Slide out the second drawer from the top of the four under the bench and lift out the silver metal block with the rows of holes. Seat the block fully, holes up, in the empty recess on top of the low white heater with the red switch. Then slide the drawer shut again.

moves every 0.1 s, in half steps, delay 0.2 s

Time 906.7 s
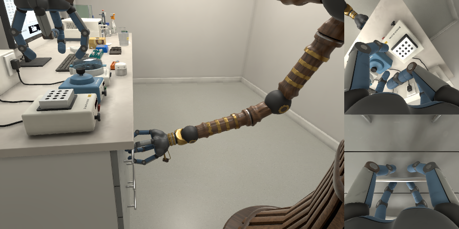C526 R456653461404523484496431428049t500466679i535500679m500535679r465501679e620597481 L419536409499600502520502402015t500466622i560500679m500431679r440500678e515475450

R503496501
L504498500
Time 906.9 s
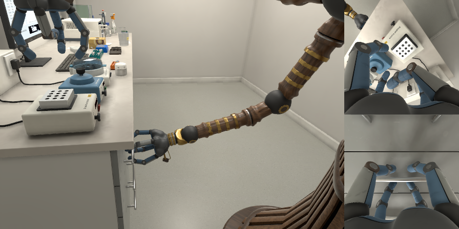C526 R456653461404523484496431428049t500466679i535500679m500535679r465501679e620597481 L419536409500600502520502402015t500466622i560500679m500431679r440500678e514475450

hold
hold
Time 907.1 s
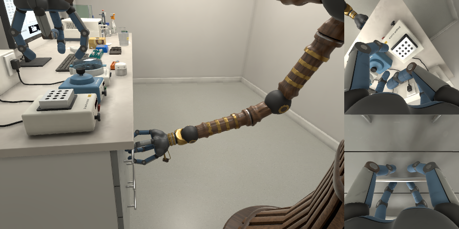C526 R456653461404523484496431428049t500466679i535500679m500535679r465501679e620597481 L419536409500600502520502402015t500466622i560500679m500431679r440500678e514475450

R503498501
R510496502t500495500i504500500m500505500r496499500 Lt500524531i484500500m500525500r515500500
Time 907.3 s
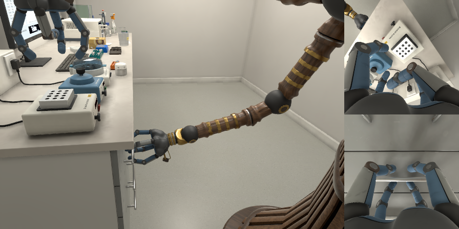C526 R456653461404523484496431428049t500466679i535500679m500535679r465501679e620597481 L419536409499600502520502402015t500465622i560500679m500431679r440500678e515475450

R522494505t500489500i510500500m500510500r490499500 Lt500563552i490500500m500520500r510500500
R535492509t500485500i514500500m500514500r486500500 Lt500584550i498500500m500511500r502500500
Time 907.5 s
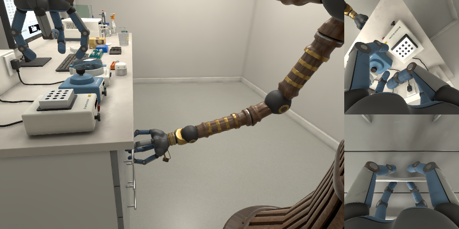C526 R456653461404523484496431428049t500466679i535500679m500535679r465501679e620597481 L419536409499600502520502402015t500466622i560500679m500431679r440500678e515475450

R541492508t500489500 Lt500570527i510500500m500493499r490500500
R540492506m500507500 Lt500542507i516500500m500485500r484500500
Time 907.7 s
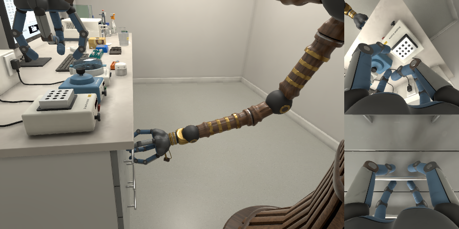C526 R458653462404523484496431427057t500461679i538500679m500538679r462500679e622597482 L419536409500600502520502402022t500488651i551500679m500446679r449500679e515475450

R540492506 Lt500525501i518500500m500482500r482500500
R541492508 Lt500518500i516500500m500484500r484500500
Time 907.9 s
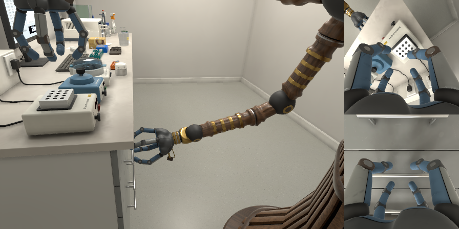C526 R462652463404523484495431427075t500452679i547500679m500547679r453500679e627598484 L419536409500600502520502402078t500544677i554500679m500446679r446500679e515475450

R541492508 Lt500513500
R543492507 Lt500508500
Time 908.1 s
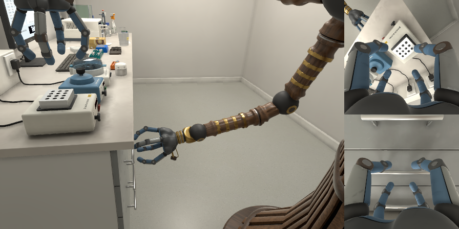C526 R467651463404523484495431428079t500450679i549500679m500549679r451500679e632599485 L419536409500600502520502402105t500561678i564500679m500436679r436500679e514475450

R543492507
R541492508
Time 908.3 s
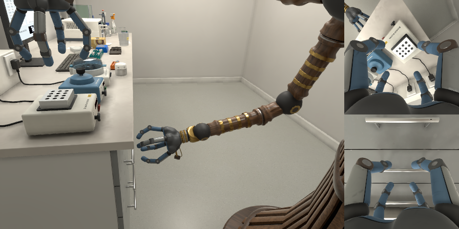C526 R471650464404523484495431428079t500450679i549500679m500549679r451500679e636599486 L419536409500600502520502402124t500571678i573500679m500427679r427500679e514475450

R543492507
R545490508
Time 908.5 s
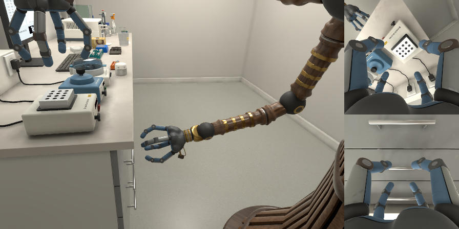C526 R475650465404523484495431428079t500450679i549500679m500550679r451500679e641600488 L419536409500600502520502402129t500574678i574500679m500426679r426500679e514475450

R550490508
R552492509
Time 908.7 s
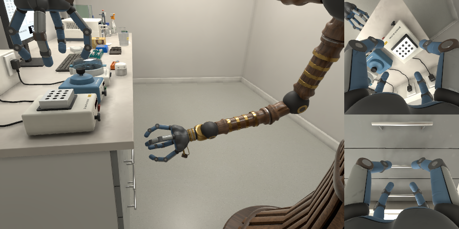C526 R480649465404523484495431428079t500450679i549500679m500550679r451500679e646600489 L419536409500600502520502402129t500575678i574500679m500425679r426500679e514475450

R547492507
R540492506
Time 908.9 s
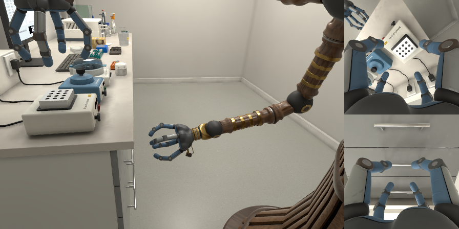C526 R485648466404523484495431428079t500450679i549500679m500550679r451500679e651599491 L419536409500600502520502402129t500575678i574500679m500425679r426500679e514475450

R526496504
hold
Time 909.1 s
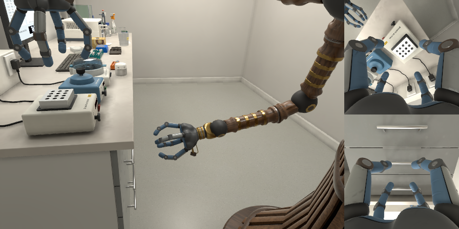C526 R490647467404523484495431428079t500450679i549500679m500550679r451500679e657599492 L419536409500600502520502402129t500575678i574500679m500425679r426500679e514475450

hold
hold
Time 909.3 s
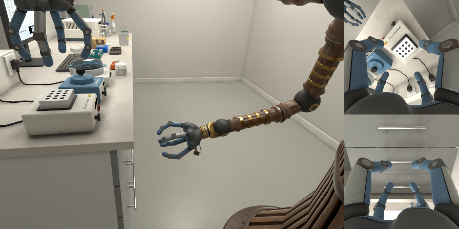C526 R493646468404523484495431428079t500450679i549500679m500550679r451500679e660599493 L419536409500600502520502402129t500575678i574500679m500425679r426500679e514475450

hold
hold
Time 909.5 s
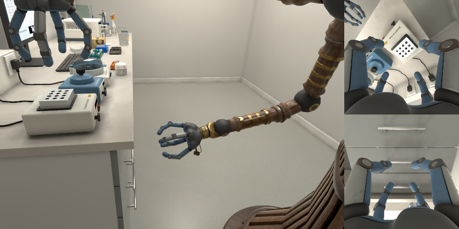C526 R493646468404523484496431428079t500450679i549500679m500550679r451500679e659599493 L419536409499600502520502402129t500575678i574500679m500425679r426500679e514475450

hold
L504496500
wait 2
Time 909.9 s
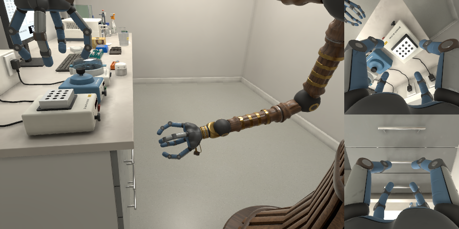C526 R493646468404523484496431428079t500450679i549500679m500550679r451500679e659599493 L419536409499600502520502402129t500575678i574500679m500425679r426500679e514475450

hold
hold
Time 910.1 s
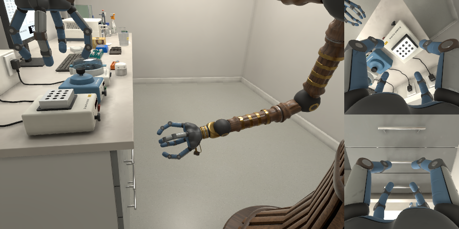C526 R493647468404523484496431428079t500450679i549500679m500550679r451500679e659599493 L419535409499600502520502402129t500575678i574500679m500425679r426500679e515475450

hold
hold
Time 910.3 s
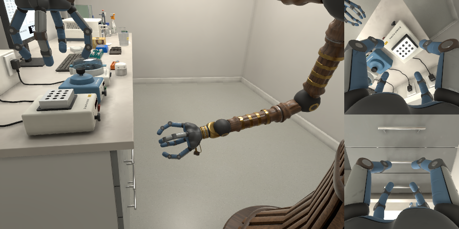C526 R493647468404523484496431428079t500450679i549500679m500550679r451500679e659599493 L419535409499600502520502402129t500575678i574500679m500425679r426500679e515475450

hold
hold
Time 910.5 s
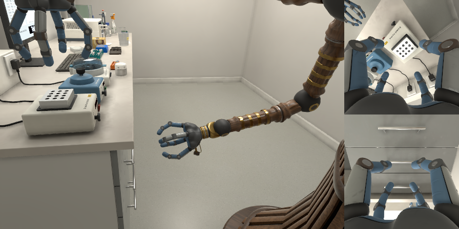C526 R493647468404523484496431428079t500450679i549500679m500550679r451500679e659599493 L419535409499600502520502402129t500575678i574500679m500425679r426500679e515475450

hold
hold
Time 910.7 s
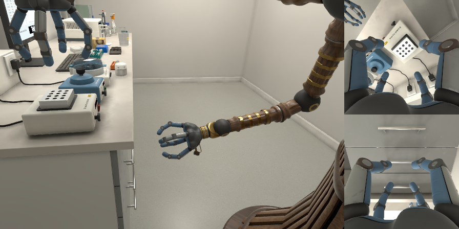C526 R493647468404523484496431428079t500450679i549500679m500550679r451500679e659599493 L419535409499600502520502402129t500575678i574500679m500425679r426500679e515475450

done
